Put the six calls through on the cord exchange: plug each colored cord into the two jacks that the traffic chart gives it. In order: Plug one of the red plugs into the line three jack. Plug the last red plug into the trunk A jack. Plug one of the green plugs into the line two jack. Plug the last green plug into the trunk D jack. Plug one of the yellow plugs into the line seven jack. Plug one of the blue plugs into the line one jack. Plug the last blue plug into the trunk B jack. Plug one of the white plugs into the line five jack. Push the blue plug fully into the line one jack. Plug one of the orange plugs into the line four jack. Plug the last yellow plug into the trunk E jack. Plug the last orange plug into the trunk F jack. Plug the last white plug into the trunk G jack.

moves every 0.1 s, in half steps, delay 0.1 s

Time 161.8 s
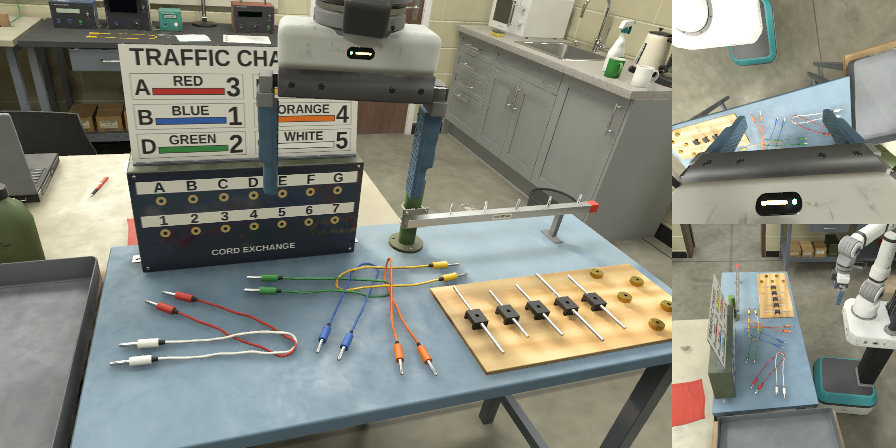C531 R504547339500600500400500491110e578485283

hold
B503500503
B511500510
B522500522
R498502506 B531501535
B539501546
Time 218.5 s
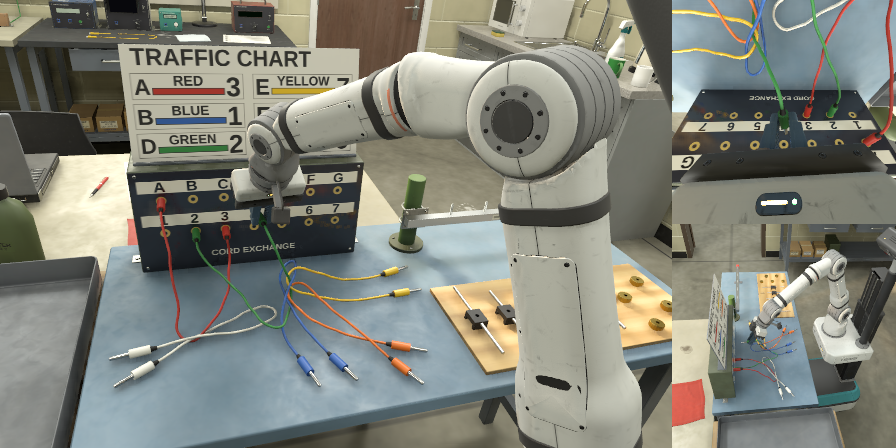C531 R472613435483588545407500464013e544529347

R491498527500514500500
R493502519
R498500508500502500500
hold
hold
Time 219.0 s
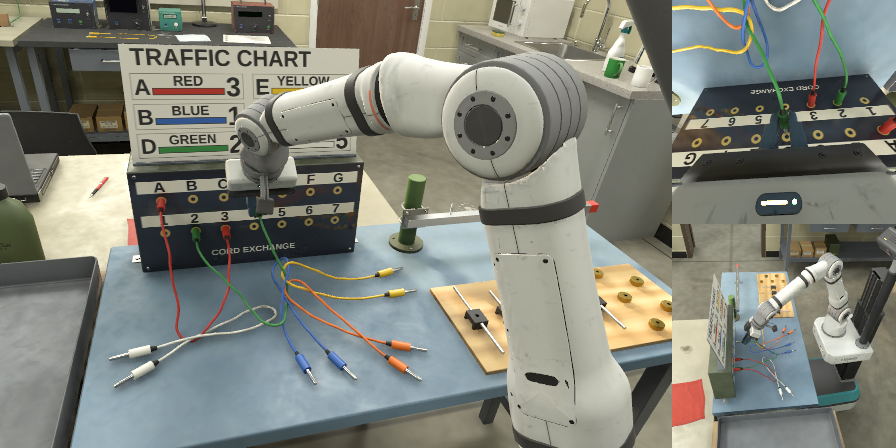C531 R470612441487588546404500472013e540531351

R500500500
hold
R498498503
R499496506
R498498508
R498500508
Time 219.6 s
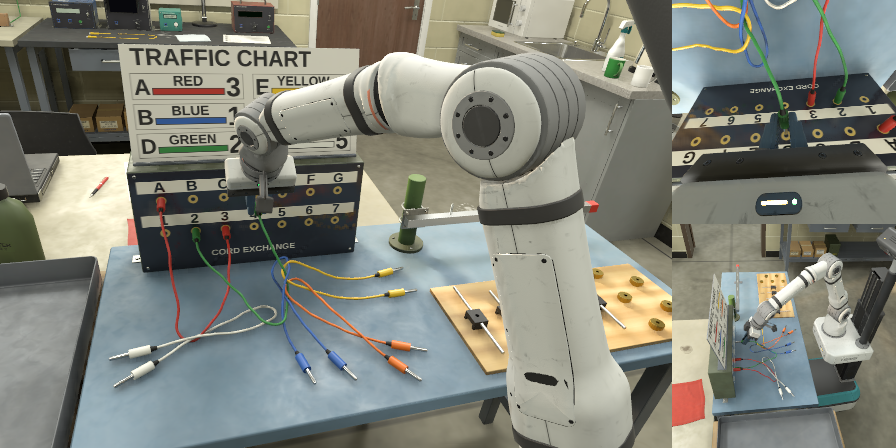C531 R470612441487588546404500472013e540532351

R497500510
R498498511
R498498511
R497498510
R497500510
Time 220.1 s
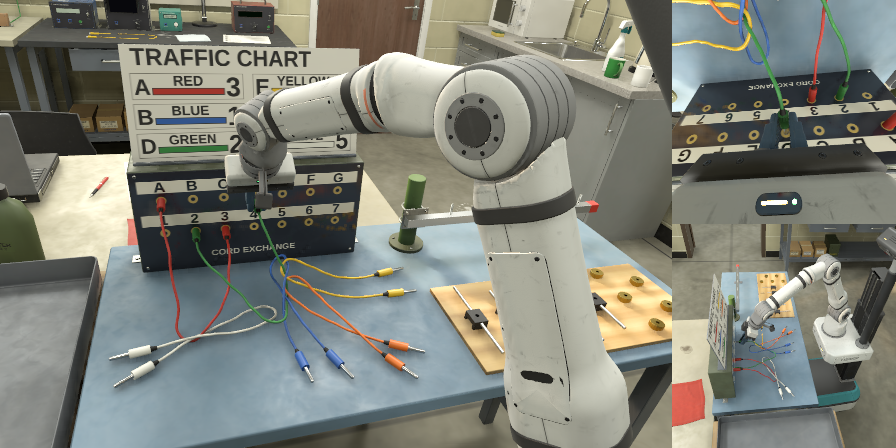C531 R469612444487588546404500472013e539533353

R498500511
R498500511
R497500512
R496500514
R497500512
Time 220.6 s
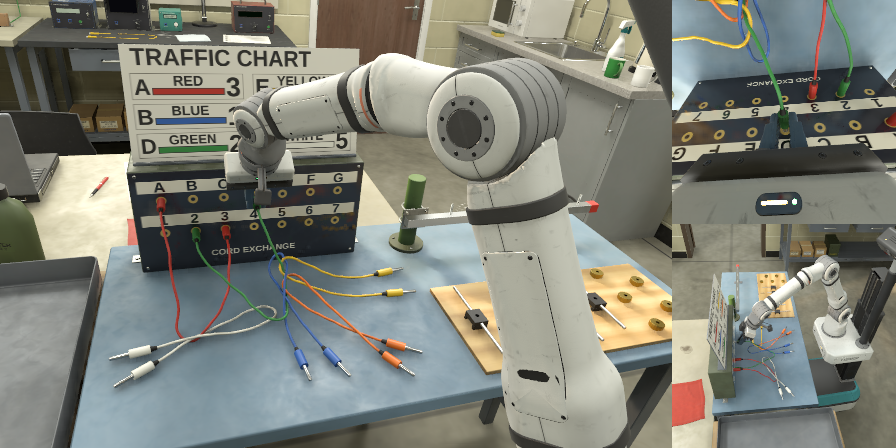C531 R468612446487588546404500472013e537534355

R497500512
R495500516
R496500519
R495500520
R495500520
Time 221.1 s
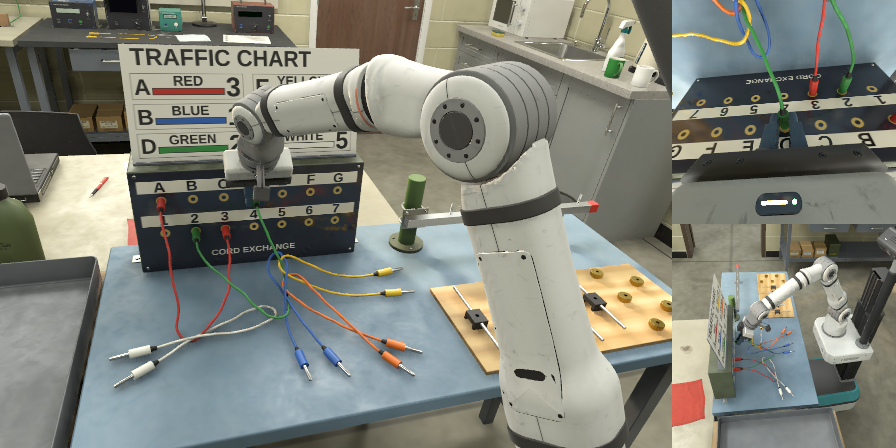C531 R468612448487588546404500472013e536535357

R495500520
R496500519
R499500502500500500500
R501500503502500501500
hold
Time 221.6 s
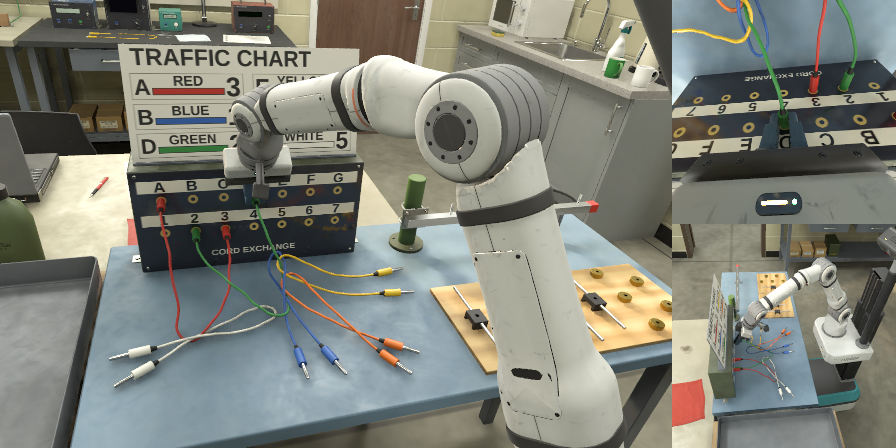C531 R467612450487588545404500472013e536536358

hold
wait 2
R500500500
R501500498
R502500497
hold
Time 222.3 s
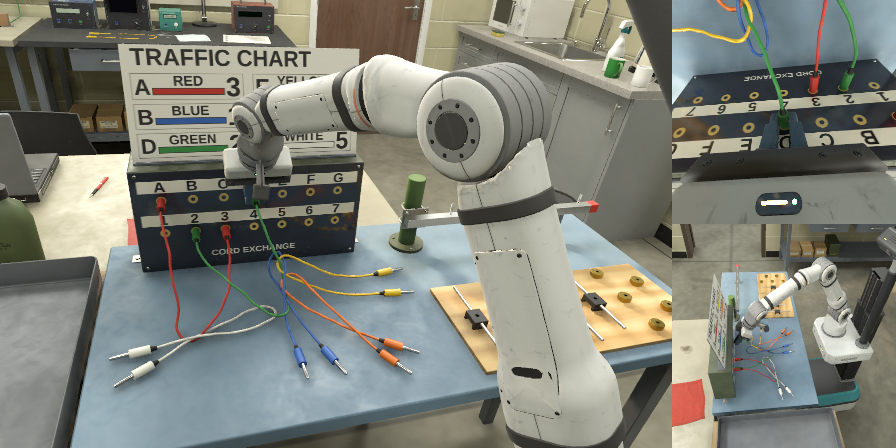C531 R467612450487588546404500472013e536535357

hold
R501498498500500500500
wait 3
R501498498500500500515
R501500498500500500514
R502500497
